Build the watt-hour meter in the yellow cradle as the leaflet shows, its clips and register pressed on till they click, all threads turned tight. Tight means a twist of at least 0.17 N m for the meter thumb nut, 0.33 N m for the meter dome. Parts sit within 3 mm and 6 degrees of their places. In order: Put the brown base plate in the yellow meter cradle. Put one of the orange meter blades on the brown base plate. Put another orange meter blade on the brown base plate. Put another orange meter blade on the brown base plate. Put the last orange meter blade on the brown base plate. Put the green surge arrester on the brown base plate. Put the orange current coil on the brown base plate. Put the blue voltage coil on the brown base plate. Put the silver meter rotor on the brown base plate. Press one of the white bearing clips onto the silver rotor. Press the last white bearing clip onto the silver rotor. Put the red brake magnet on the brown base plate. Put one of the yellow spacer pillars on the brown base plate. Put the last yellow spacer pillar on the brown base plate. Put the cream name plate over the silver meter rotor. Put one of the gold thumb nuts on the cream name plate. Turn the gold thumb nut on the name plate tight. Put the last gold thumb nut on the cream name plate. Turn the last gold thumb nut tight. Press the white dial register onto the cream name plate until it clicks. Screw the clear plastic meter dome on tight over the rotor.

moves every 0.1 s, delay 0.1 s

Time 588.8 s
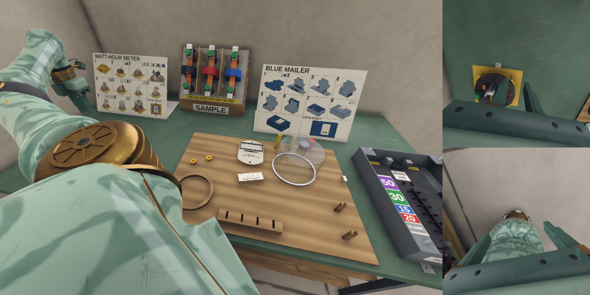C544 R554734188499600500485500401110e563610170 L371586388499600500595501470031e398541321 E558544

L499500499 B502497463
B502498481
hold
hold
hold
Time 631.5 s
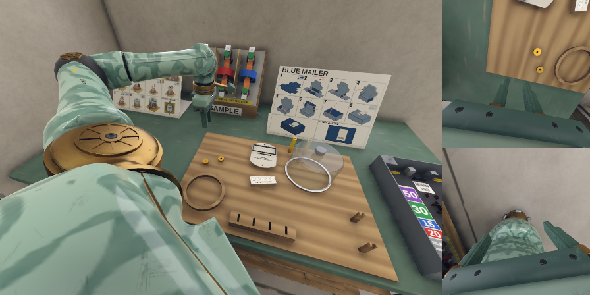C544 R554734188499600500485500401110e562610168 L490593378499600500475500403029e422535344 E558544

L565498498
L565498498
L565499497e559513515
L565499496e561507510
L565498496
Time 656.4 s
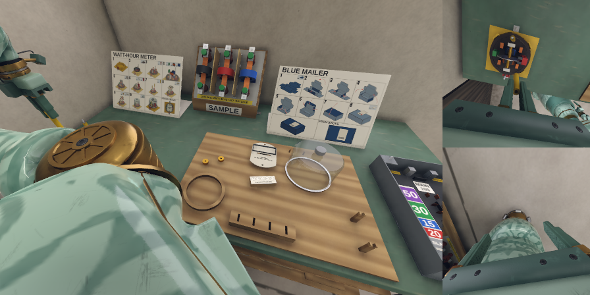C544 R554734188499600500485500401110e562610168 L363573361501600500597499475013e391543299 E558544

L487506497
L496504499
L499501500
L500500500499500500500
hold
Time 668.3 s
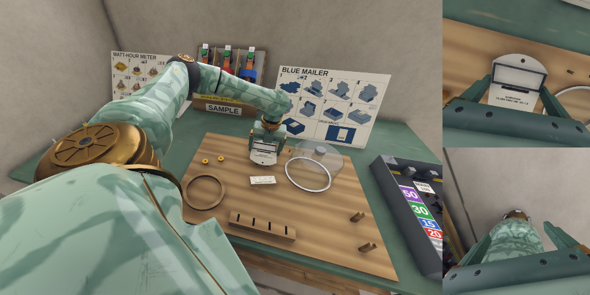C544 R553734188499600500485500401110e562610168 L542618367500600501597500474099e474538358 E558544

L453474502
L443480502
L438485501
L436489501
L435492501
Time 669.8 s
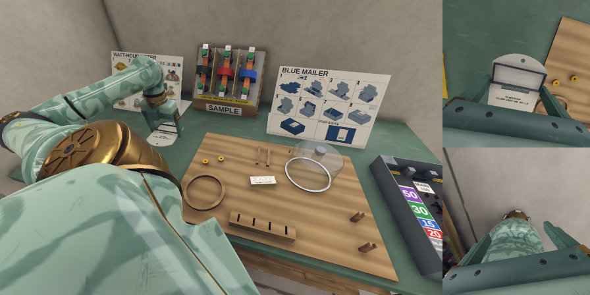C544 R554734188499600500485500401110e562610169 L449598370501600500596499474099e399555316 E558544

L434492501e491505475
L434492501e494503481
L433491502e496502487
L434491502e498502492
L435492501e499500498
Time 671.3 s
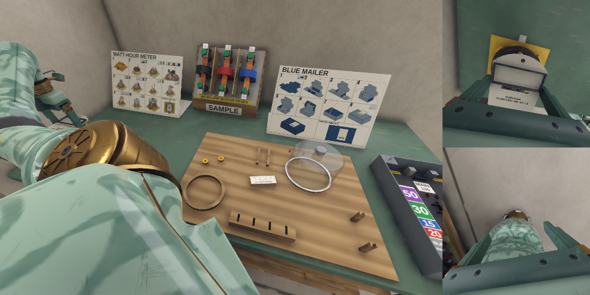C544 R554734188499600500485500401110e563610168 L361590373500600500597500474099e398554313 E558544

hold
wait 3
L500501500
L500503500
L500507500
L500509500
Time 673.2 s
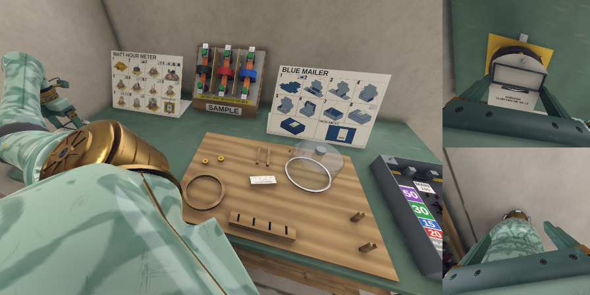C544 R554734188499600500485500401110e563610168 L361596373500600500597500475099e398558313 E558544

L500503500
hold
hold
hold
L500501499500500500510
L500501499500500500509
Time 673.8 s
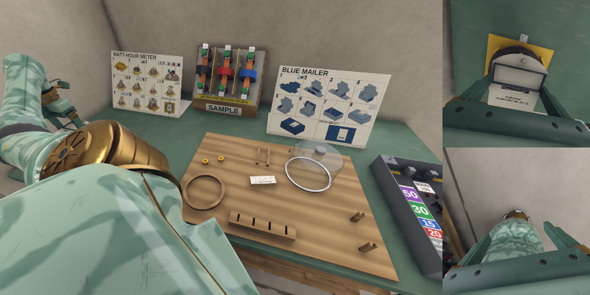C544 R554734188499600500485500401110e563610168 L360597373500600501597500475099e398558313 E558544

hold
hold
hold
hold
L500495500
L502489500
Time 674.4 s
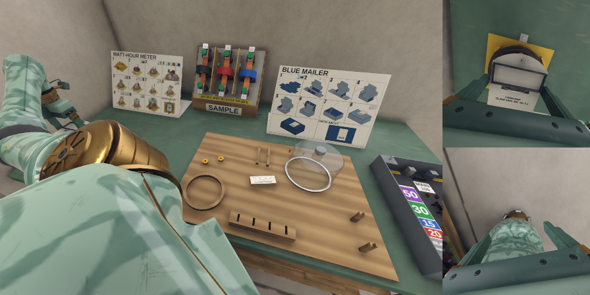C544 R554734188499600500485500401110e563610168 L360598373500600501597500475108e398559313 E558544

L510484502
L521481503
L537484505
L551490507500500500489e495499489
L560499506e496500490
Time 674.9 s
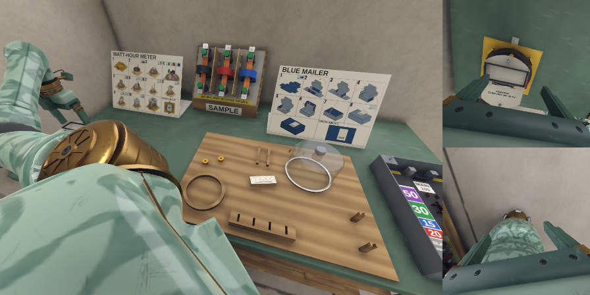C544 R554734188499600500485500401110e563610168 L367590374499600501597501475108e396556309 E558544

L563505504499500499481e497498493
L564509501e499500497
L563512500500500498489e501503501
L563513498e502502504
L564513496500500499490e503500508
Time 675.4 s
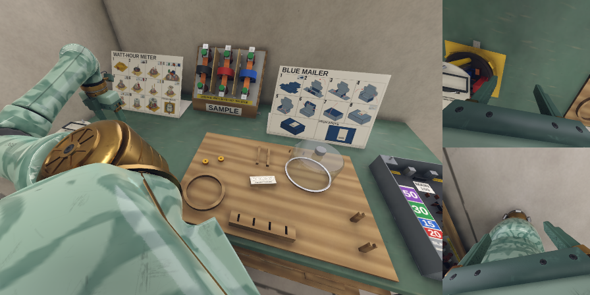C544 R554734188499600500485500401110e562610168 L401592376499600500597502475076e395557306 E558544

L564513494e504499511
L564513491500501499489e506499515
L563513489e508499518
L563513487500500499489e510498522
L562513485e513499525
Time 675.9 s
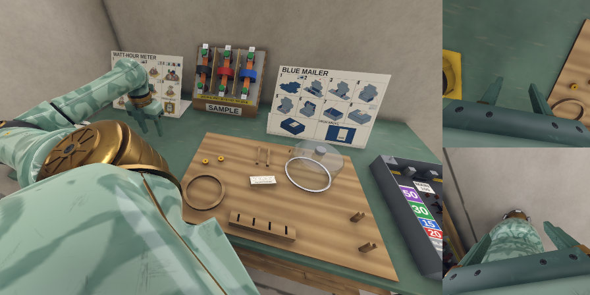C544 R554734188499600500485500401110e562610168 L439601372499600501597502474055e398556313 E558544

L561513483500500499496e515498527
L560514481e519494531
L559516480e523492534
L552519481
L542520483
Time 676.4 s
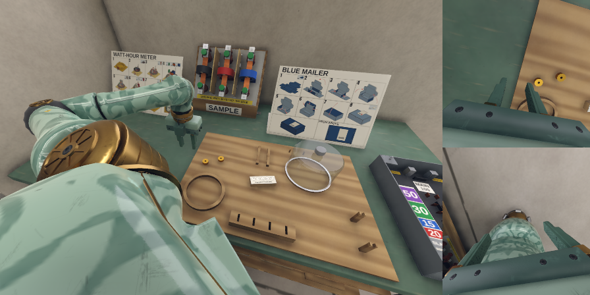C544 R554734188499600500485500401110e563610168 L472609362498600501597502474040e408553329 E558544

L525516489
L512511495
hold
L501501500
hold
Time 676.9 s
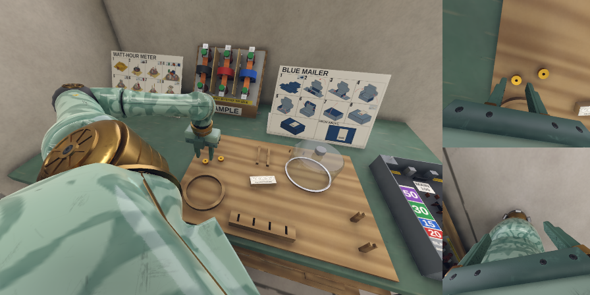C544 R554734188499600500485500401110e563610168 L484616357499600501597501474040e415549338 E558544

hold
hold
L500503500
L500508500e503495503
L500513500e503493504
L500516500e504493505
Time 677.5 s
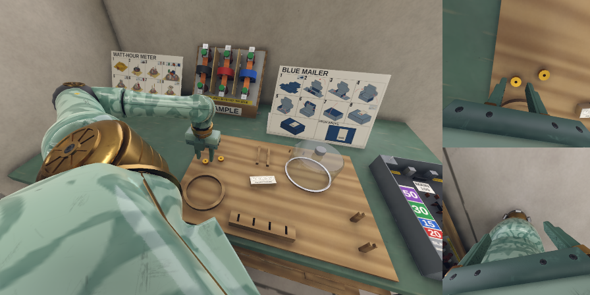C544 R554734188499600500485500401110e562610168 L484619357499600501597501474040e416549339 E558544

L500514500e504495504
L501509500e502496503
L500504500500500499500e501498501
hold
hold
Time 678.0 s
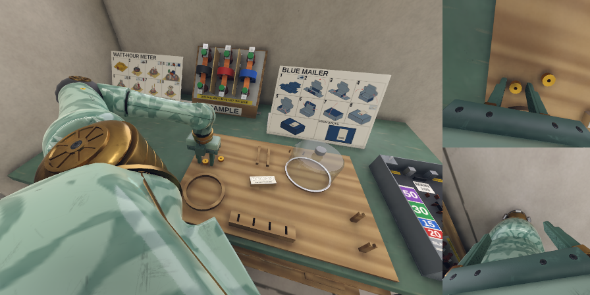C544 R554734188499600500485500401110e562610168 L484625357500600501597500474040e418546341 E558544

L500499500500500500460
hold
hold
hold
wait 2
L500495499
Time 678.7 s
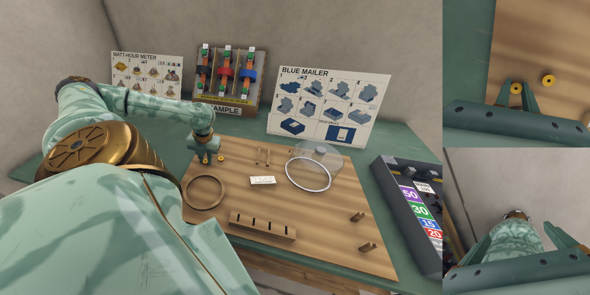C544 R554734188499600500485500401110e562610168 L484624357500600501597500474022e418546341 E558544

L499489500
L493480501
L485473503
L471469506
L458469509e471506467
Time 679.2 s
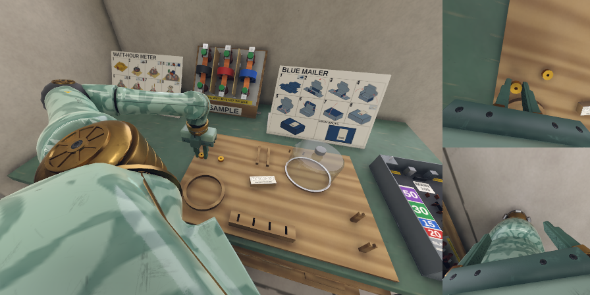C544 R554734188499600500485500401110e562610168 L479614358500600501597500474022e413546337 E558544

L448475512e471508463
L442481514e476505461
L438485514e479503463
L437487514e484503467
L437488515e488504472
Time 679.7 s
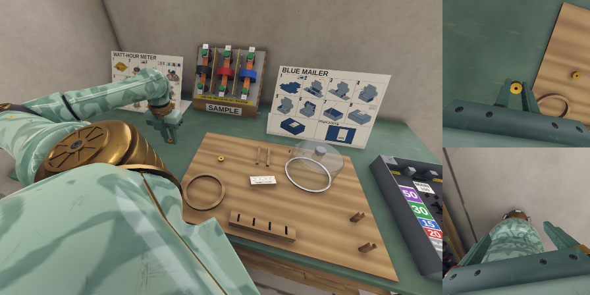C544 R554734188499600500485500401110e562610169 L450603365501600500597499474022e398550316 E558544

L437488515e492503479
L436488515e495502485
L437488515e497503490
L437488514e499502496
L436488514e500500500
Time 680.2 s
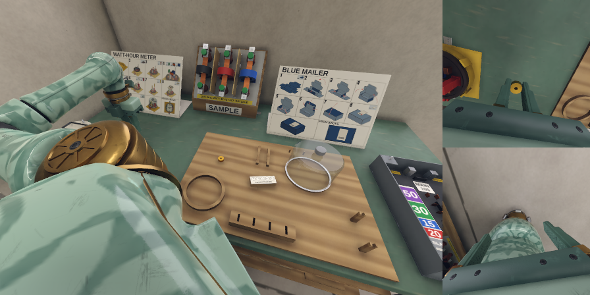C544 R554734188499600500485500401110e562610168 L415596374501600500597499474022e394551305 E558544

L437488515e503500509
L438488515500500502500e505497514
L437488516e509497522
L438488515501500502500
L445493512
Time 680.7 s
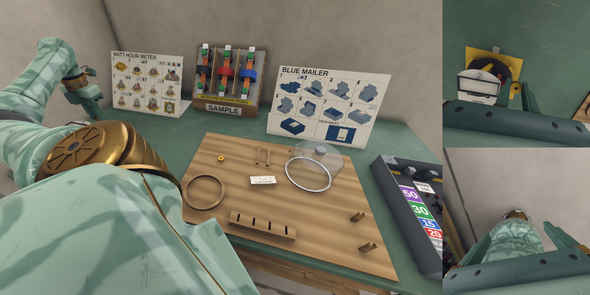C544 R554734188499600500485500401110e563610168 L381589382501600500597499474022e396550312 E558544

L455498510
L472503507
L487505503
L495503501
L498501500
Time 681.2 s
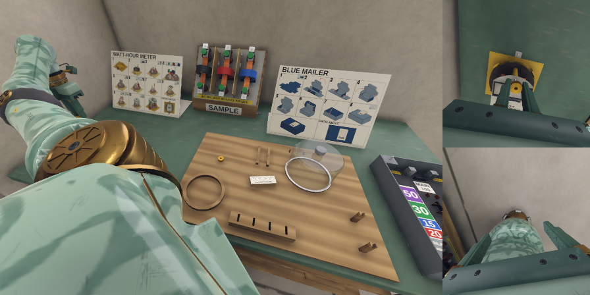C544 R554734188499600500485500401110e563610168 L364589385500600501597501474022e403545325 E558544

hold
hold
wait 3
L500500499499499500500
L500502499
L500504500
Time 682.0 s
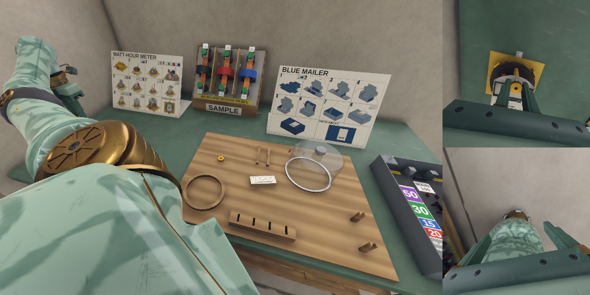C544 R554734188499600500485500401110e563610168 L364589385499600500597501475022e403545325 E558544

L500505500
L500505499
L499505499
hold
hold
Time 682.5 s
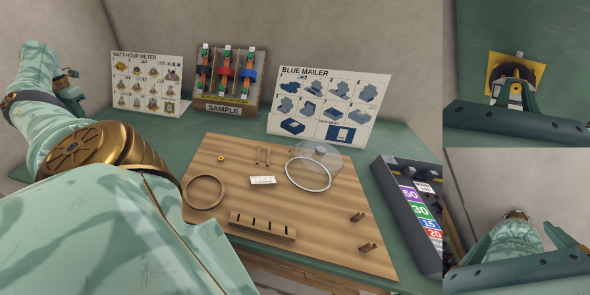C544 R554734188499600500485500401110e563610168 L364592385499600500597501475022e403546325 E558544

hold
L500500500
L500501500
L501503500
L500503499
L500502499
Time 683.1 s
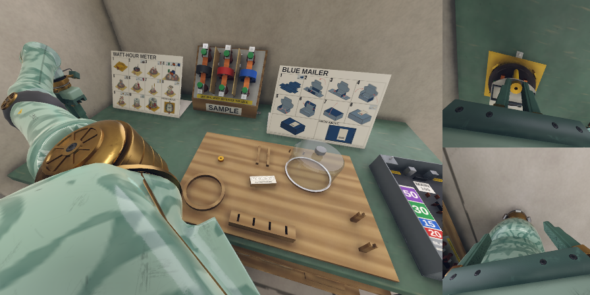C544 R554734188499600500485500401110e563610168 L364593385499600500597501475022e404547325 E558544

L500502500
hold
hold
L500501500500500500510
L500501500500500500508
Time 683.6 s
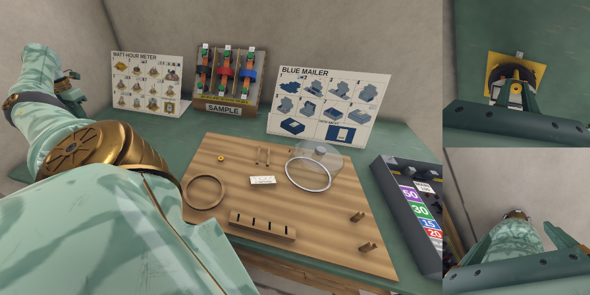C544 R554734188499600500485500401110e563610168 L364594386499600500597501475022e404547325 E558544

hold
hold
L500499499
L500498499
L500497499500498500500
L500497499500484500500
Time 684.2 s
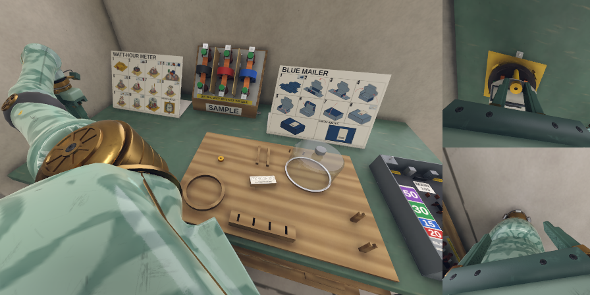C544 R554734188499600500485500401110e563610168 L364594385499600500597501475030e403547325 E558544

L500499500500469500500
L499500500500456500500
L499500500500446500500
L500499500500442499500
L500499499500442500500
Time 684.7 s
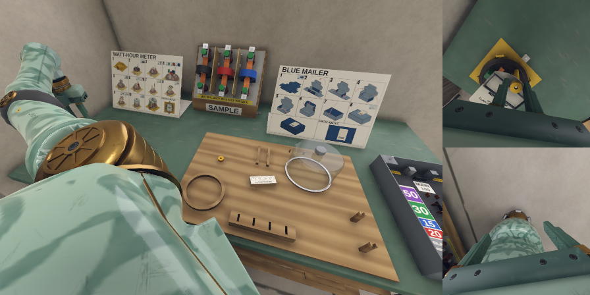C544 R554734188499600500485500401110e563610168 L364594385499600500592501539030e403546325 E558544

L501500499500441500500
L500500500501442500500
L500499500500442500500
L500499499500444500500
L500500500500450500500
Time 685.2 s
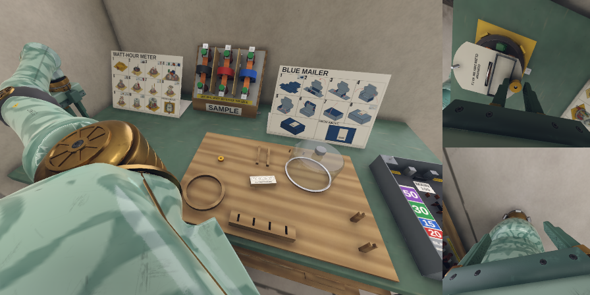C544 R554734188499600500485500401110e563610168 L364593385499600499505501600030e403544324 E558544

L500500500501462499470
L500499500501479500500
L500499499500493500500
hold
hold
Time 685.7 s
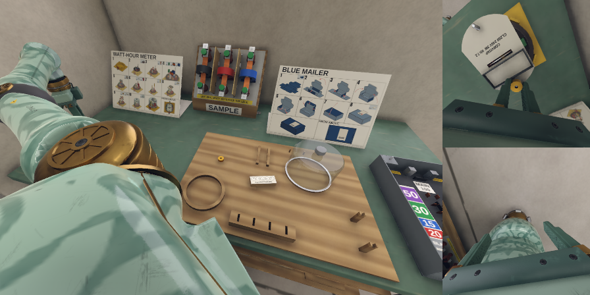C544 R554734188499600500485500401110e563610168 L364593385499600500449500586022e402543324 E558544

hold
L500499499500515500500
L500499499500531500500
L500499500500543500500
L500500500500551500500
L500500500500554500500
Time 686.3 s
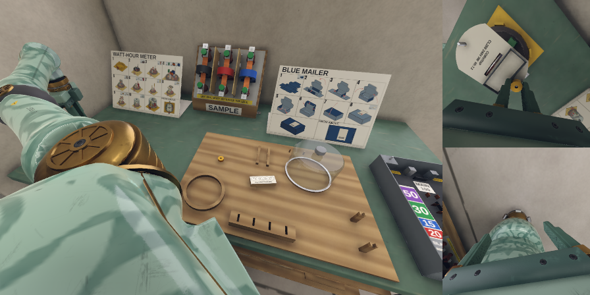C544 R554734188499600500485500401110e563610168 L364593385500600500488500599022e402544324 E558544

L500500500500555500500
L500500500500555500500
L500499500500555500500
L500500500500555500500
L500500500500555500500
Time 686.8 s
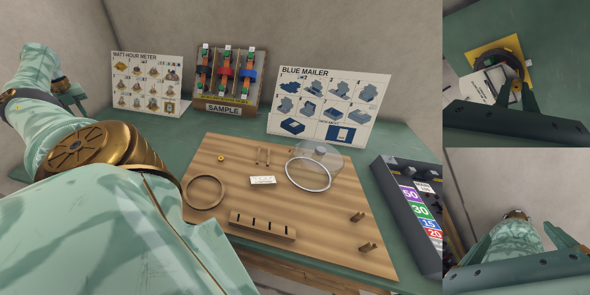C544 R554734188499600500485500401110e563610168 L364593385500600499580501560022e403545325 E558544

L500500500500555500500
L500500500500555500500
L501500501501556500500
L501499501501555500500
L501500500500555500500
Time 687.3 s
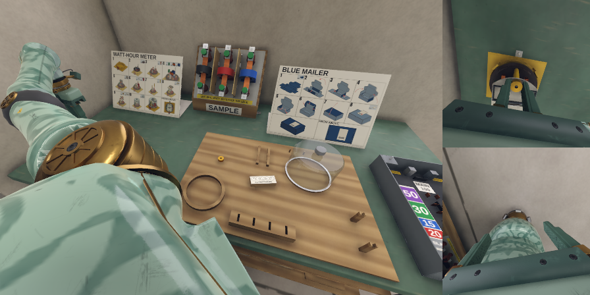C544 R554734188499600500485500401110e563610168 L364594385500600500591500459022e403547325 E558544

L501500500500555500500
L500500500500555500500
L500500500500555500500
L501500500500556500500
L501500500500555500500
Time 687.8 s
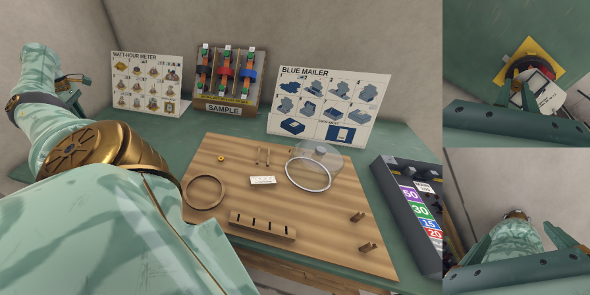C544 R554734188499600500485500401110e563610168 L364594385500600499509499400022e404548326 E558544

L500500500500555500500
L500500499500555500500
L500500499500554500500
L500500499500554500500
L500500499500547500500
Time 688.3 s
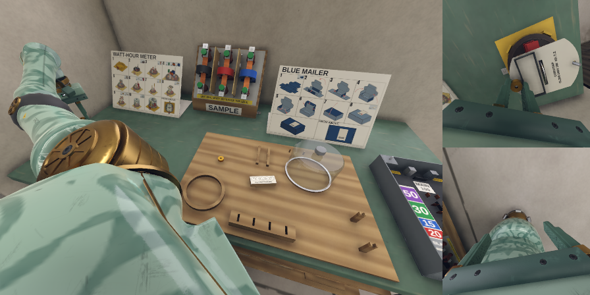C544 R554734188499600500485500401110e563610168 L364594385499600499418499443022e405549326 E558544

L500500499500536500500
L500499499500520500500
L499499499500507500500
hold
hold
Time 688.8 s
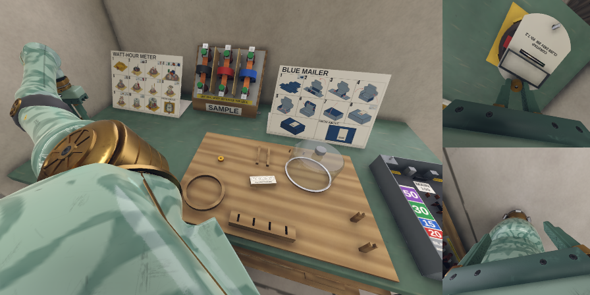C544 R554734188499600500485500401110e563610168 L364594385499600499400499495022e405549326 E558544

L500499499500499500510
L500499499500499500508
hold
L500500500
L500500500500498500500
